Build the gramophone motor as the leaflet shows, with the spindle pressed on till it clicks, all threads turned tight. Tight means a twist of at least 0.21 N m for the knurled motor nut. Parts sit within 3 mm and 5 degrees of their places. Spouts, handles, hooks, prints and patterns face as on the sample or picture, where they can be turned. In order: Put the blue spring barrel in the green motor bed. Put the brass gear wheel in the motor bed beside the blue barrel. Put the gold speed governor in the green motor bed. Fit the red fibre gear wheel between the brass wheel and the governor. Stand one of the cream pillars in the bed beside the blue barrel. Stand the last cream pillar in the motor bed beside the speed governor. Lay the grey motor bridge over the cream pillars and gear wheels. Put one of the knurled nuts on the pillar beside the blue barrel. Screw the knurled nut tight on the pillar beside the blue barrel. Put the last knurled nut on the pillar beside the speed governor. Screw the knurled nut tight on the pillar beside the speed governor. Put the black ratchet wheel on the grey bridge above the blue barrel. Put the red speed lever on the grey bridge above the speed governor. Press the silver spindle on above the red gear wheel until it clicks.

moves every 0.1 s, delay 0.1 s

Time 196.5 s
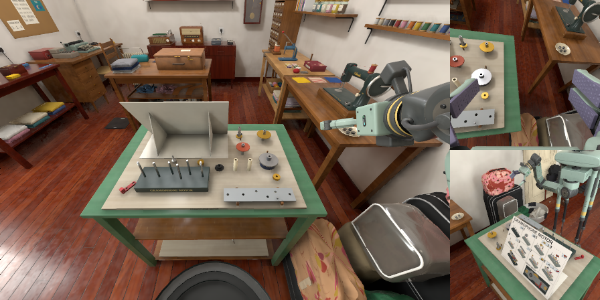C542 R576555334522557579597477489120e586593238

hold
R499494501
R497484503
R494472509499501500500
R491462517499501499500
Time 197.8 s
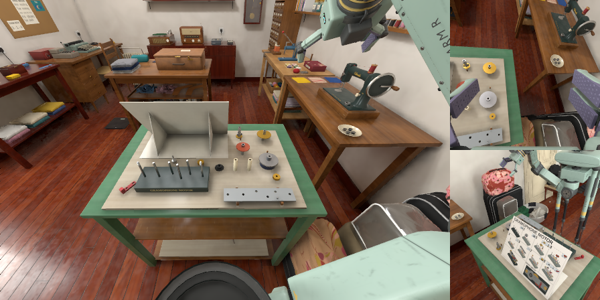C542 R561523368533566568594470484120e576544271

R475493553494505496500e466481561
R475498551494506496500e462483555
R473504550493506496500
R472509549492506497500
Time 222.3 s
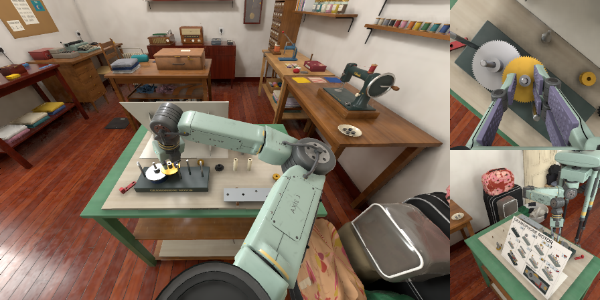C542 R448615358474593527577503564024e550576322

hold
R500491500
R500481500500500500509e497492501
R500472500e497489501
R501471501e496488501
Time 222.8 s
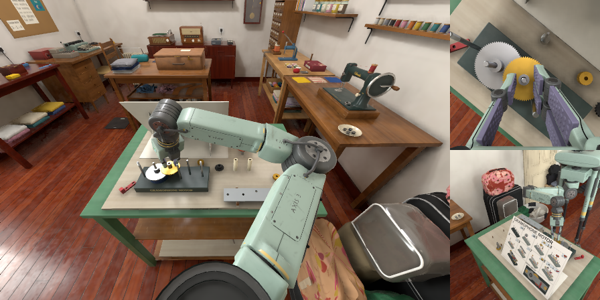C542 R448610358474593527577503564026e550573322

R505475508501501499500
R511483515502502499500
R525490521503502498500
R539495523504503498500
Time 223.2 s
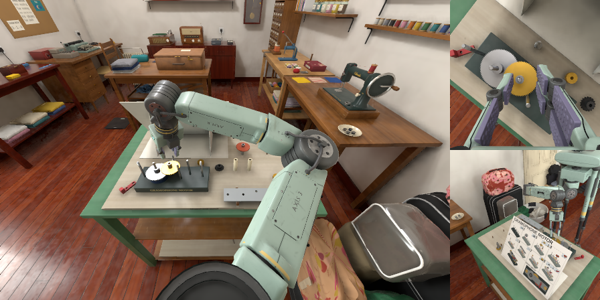C542 R451601362476593529578501562033e551569320

R550500521504503498500
R553505516504503498500
R553508513503503498500
R553509512503503498500
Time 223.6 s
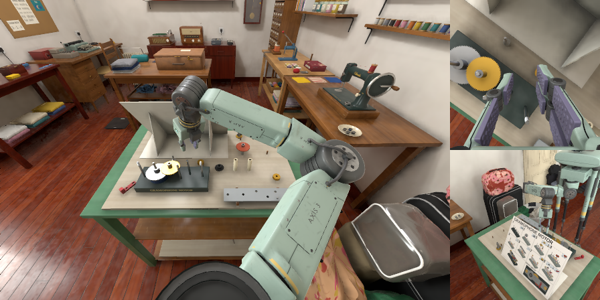C542 R472601370480591535581495559033e563573309

R555510513502503499500
R554511513501503499500
R554513515501503499500e518517475
R552513517501503499500
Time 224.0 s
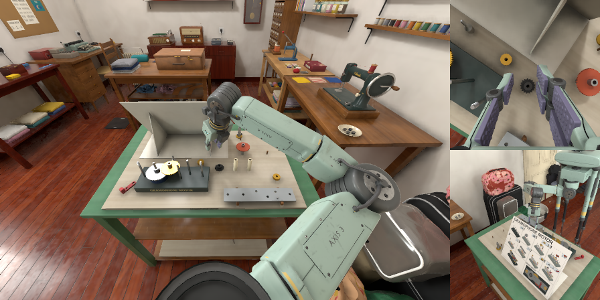C542 R494606375483591538583493556033e573579297

R550513521500504499500
R548512526500504500500
R542512533499504500500
R536511539499504501500
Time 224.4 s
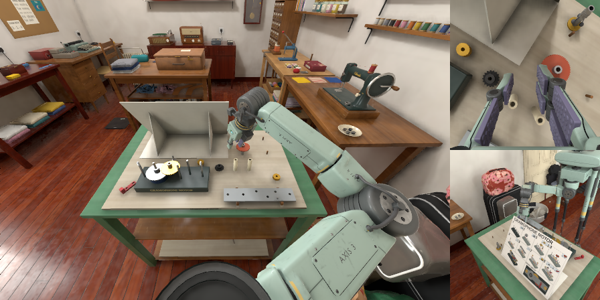C542 R517612386484591539586493551033e576584293

R527509546498505501500
R518507552498505501500
R505503554498504501500
R498502556498504501500
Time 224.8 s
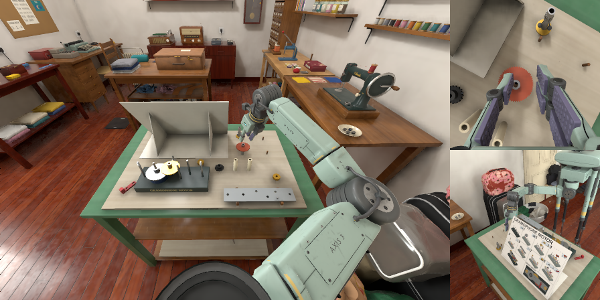C542 R525615407485592536589497546033e569583304

R491501554498504501500
R487501550499504501500
R487501538499503501500
R490502525
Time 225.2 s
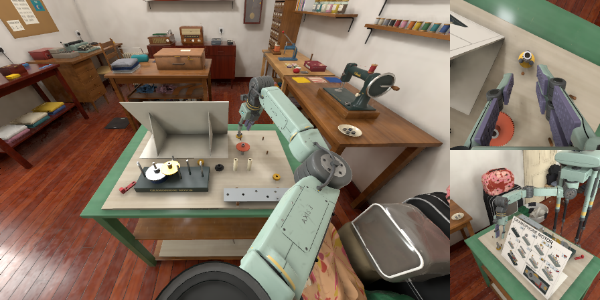C542 R522616426484593533591501542033e552579320

R494501513
hold
R499499501
hold
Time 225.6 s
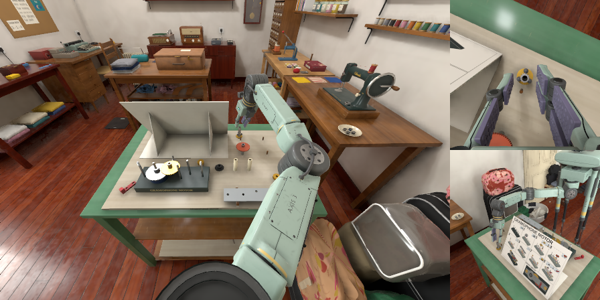C542 R521616430484593533591500541033e549579323

R499501501
R499508500
R499516500
R500517500
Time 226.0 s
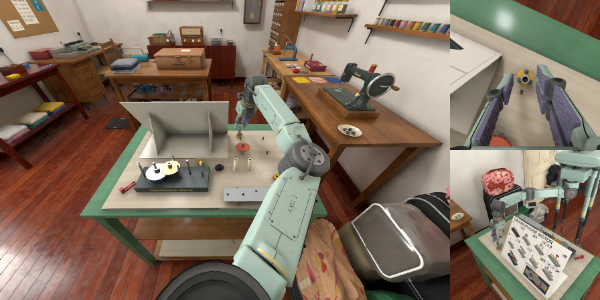C542 R520620430485593534591500541033e549580322

R500513500
R500507500
hold
hold
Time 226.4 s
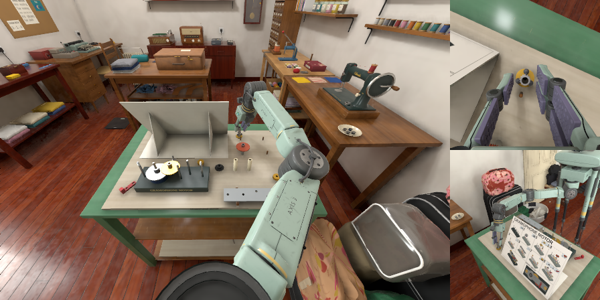C542 R520623430485593534591500541033e550582322

R499499500500500500475
hold
hold
hold
hold
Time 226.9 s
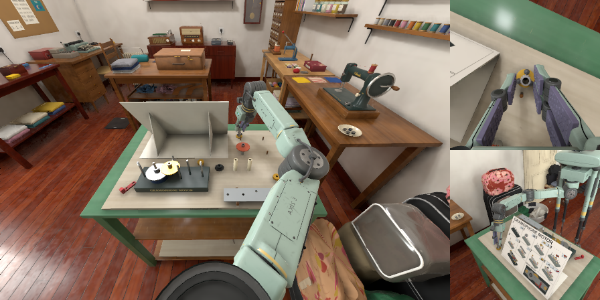C542 R520623430485593534591500541013e550582322

hold
hold
hold
R501499500
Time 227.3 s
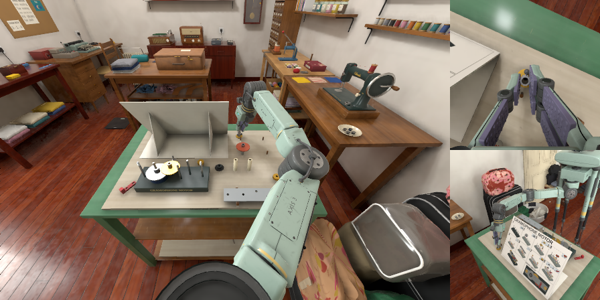C542 R520623430484593534591500541012e550582322

R501493500
R500486500
R499483500
R500484500
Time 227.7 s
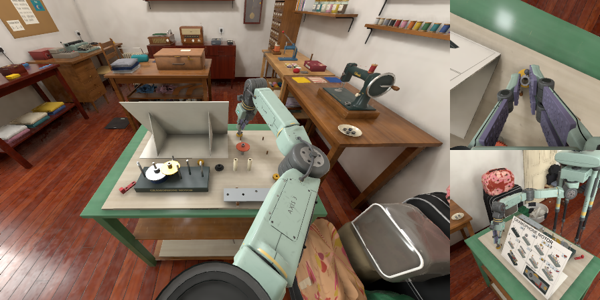C542 R520618430485593534591500541012e549580323

R501490500
R500496500
hold
hold
R503494494501499499500
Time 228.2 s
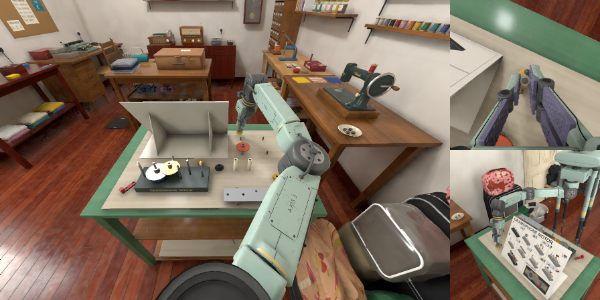C542 R520616430485593534591500541012e549578323

R507490486503497499500
R520491478506494498500
R530498474508491497500
R533498471510490496500e541517460
